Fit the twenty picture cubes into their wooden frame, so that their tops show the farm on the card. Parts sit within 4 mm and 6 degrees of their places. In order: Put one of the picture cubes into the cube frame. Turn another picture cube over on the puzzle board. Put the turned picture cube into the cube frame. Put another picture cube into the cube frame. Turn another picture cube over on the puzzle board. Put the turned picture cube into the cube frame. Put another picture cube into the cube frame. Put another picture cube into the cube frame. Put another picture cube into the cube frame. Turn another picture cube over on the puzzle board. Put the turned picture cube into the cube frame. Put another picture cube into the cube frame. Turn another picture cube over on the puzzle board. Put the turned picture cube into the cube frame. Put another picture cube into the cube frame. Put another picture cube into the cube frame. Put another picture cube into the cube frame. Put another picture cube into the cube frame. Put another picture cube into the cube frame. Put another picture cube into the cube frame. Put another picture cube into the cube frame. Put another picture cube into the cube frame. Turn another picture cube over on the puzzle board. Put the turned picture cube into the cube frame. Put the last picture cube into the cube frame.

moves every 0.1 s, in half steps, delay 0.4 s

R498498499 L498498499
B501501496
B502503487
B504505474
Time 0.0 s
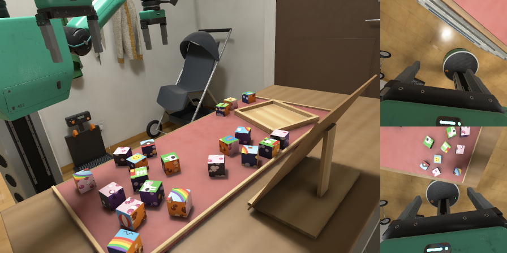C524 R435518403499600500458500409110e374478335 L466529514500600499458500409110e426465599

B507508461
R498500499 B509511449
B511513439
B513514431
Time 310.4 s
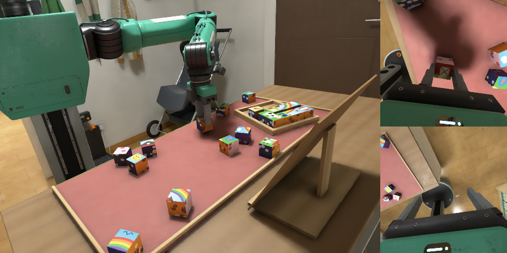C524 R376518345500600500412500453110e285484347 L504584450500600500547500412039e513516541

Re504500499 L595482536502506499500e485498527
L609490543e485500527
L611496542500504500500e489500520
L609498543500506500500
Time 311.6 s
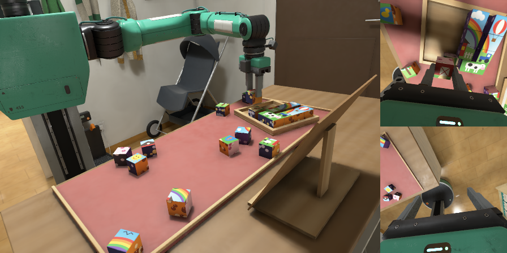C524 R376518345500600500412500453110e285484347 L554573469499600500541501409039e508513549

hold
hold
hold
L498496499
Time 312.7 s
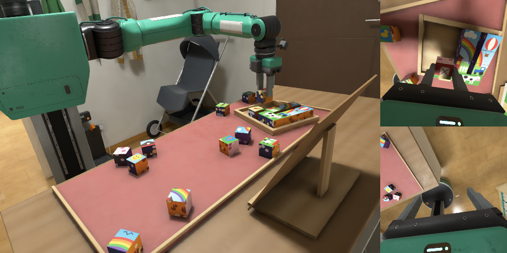C524 R376518345500600500412500453110e285484347 L559575471500600500540500408039e509514548

L496534495
L494520487
L495508483
L499502482
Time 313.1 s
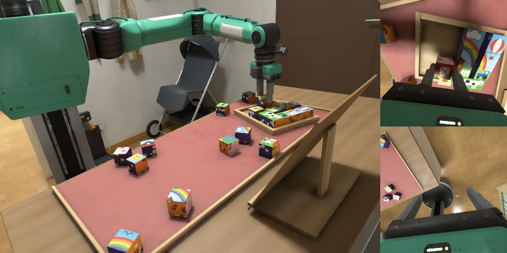C524 R376518345500600500412500453110e285484347 L560583470500600500540500408039e510514547

L502498485
L500500494500500500510
L498500499500500500507
hold
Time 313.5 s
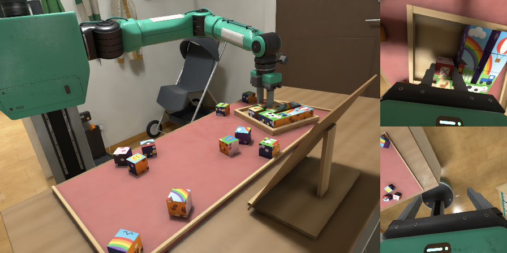C524 R376518345500600500412500453110e285484347 L559587468500600500540500408039e511515544

hold
hold
hold
L497470503
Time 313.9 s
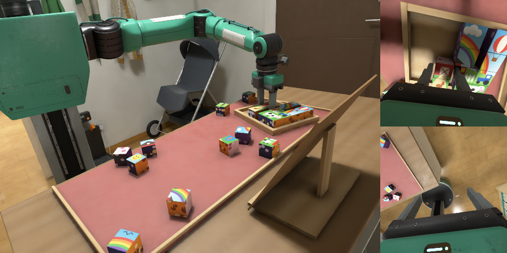C524 R376518345500600500412500453110e285484347 L560587466500600500540500408046e512515543

L494446502500502500500
L478446496500510500500
L458462483500520500508
L422474465500536500500
L393480450500550500500
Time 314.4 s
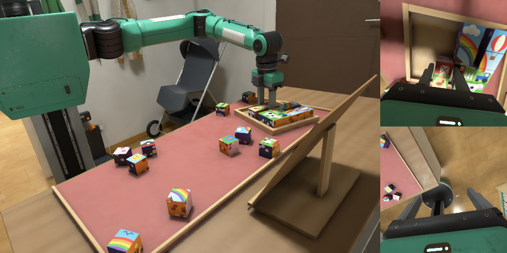C524 R376518345500600500412500453110e285484347 L559582466500600500540500408046e511515544

L375486445500558500500
L373490444500560500500
L373496444501560502500
L375498443501560502500
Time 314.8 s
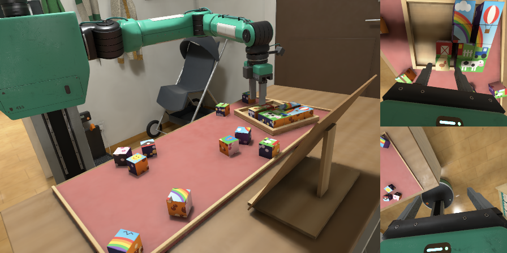C524 R376518345500600500412500453110e285484347 L542576458500600500511500401054e511514545

L375498443501560502500
L373498444499560502500e530518434
L374498441499560502500e532518419
L375498443500560500500e532520406
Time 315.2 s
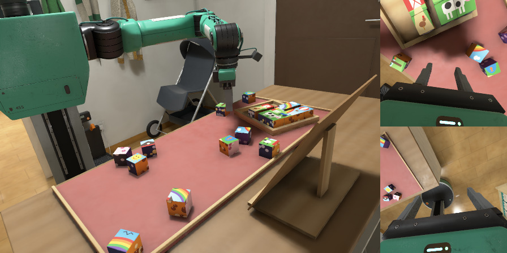C524 R376518345500600500412500453110e285484347 L519576447501600501474501404054e514516539

L375500443500560500500e530520390
L375502443500560500500e524526375
L375506443501560502500e516528363
L380512448501556502500e506530362
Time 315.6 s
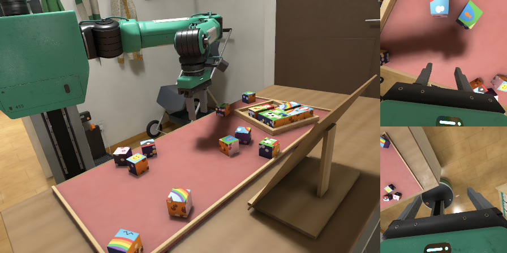C524 R376518345500600500412500453110e285484347 L490576434501600500431501427054e520520523

L406510459499544502500e496520387
L437508474498530501500
L470502490498514501500
L489500499
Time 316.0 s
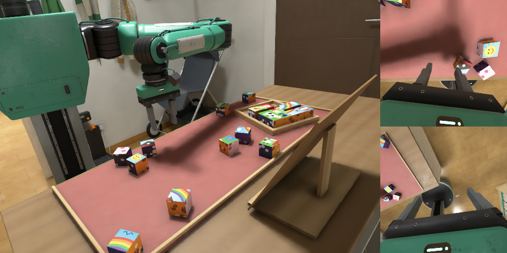C524 R376518345500600500412500453110e285484347 L468577423501600501409501458054e523525496

hold
hold
hold
hold
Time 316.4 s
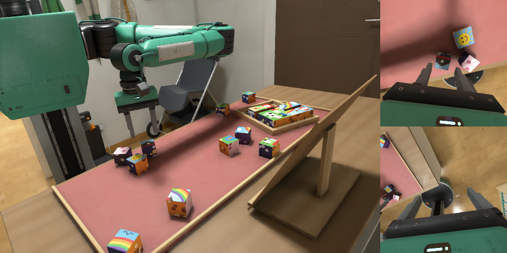C524 R376518345500600500412500453110e285484347 L460579419500600500404500471054e523527487

L501498502
hold
L501498502
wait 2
L501518502500504500500
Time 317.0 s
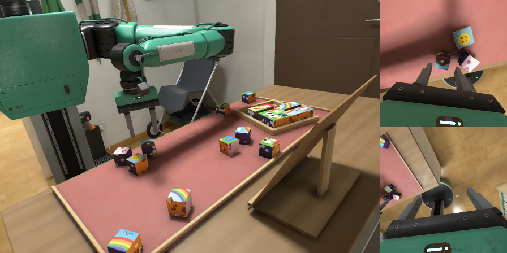C524 R376518345500600500412500453110e285484347 L460579419500600500404500470054e523527487

L502538501500508500500
L502546501
L501538502
L499526502
L499516502500500500481
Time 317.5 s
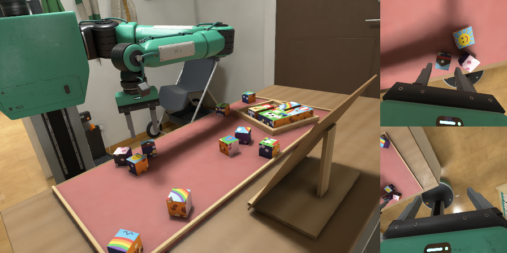C524 R376518345500600500412500453110e285484347 L460581419500600500404500472054e523529488

hold
hold
hold
L498496501
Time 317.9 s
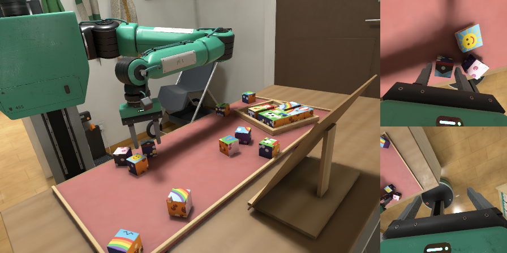C524 R376518345500600500412500453110e285484347 L461589419500600500404500474054e522532488

L498480501
L498458501
L501440502
L503434503500502500500
